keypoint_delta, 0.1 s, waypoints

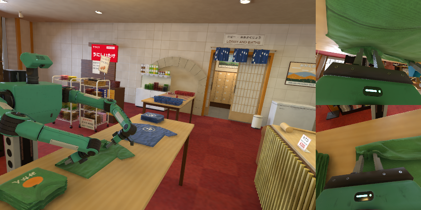R -451 564 912, -73 62 28, 36 0 93, 30. L -290 558 1147, -68 71 16, -23 -1 -97, 31. Base. Camera 593, 2 20 98, 100 -10 0

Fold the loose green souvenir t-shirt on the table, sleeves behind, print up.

R503495499499499499499499499 L502494499500501501501500501
